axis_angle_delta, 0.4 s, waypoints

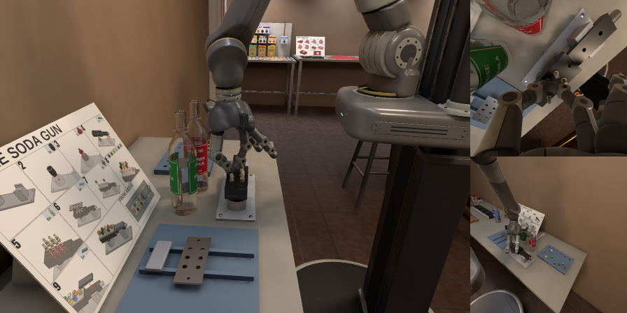R 427 148 116, -6 -6 -100, -69 -72 9, 0, tips 0 -10 175, 30 114 165, 0 7 177, -30 116 164. Base. Camera 298 879 451, 15 -91 -39, -98 -17 2

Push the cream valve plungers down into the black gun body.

position: -0.1 0.6 1.9; rotation: 0.90 -0.10 -0.43 0.2; thumb: 0.0 0.4 -0.1; index: 0.0 -0.1 0.0; middle: 0.0 -0.6 -0.2; ring: 0.0 -0.3 0.1
base: 0.0 0.0 0.0
